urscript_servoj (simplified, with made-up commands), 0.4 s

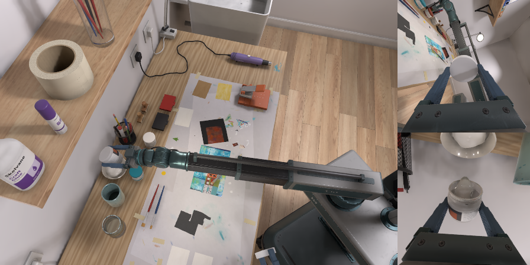R joints 38 165 165 -1 -15 2, 807 -763 154, 76 -60 -26, 62 78 1, 66. L joints -9 59 43 90 -96 165, 486 -140 216, -26 -97 0, -25 7 97, 66. Torso joints 486. Camera 741 -158 1252, -25 -41 -88, -87 50 1
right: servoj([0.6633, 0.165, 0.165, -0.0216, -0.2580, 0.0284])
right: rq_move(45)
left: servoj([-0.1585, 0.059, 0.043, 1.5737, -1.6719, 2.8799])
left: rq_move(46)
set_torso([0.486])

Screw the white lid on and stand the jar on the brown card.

right: servoj([0.6651, 0.167, 0.167, -0.0162, -0.2191, 0.0246])
right: rq_move(76)
left: rq_move(78)
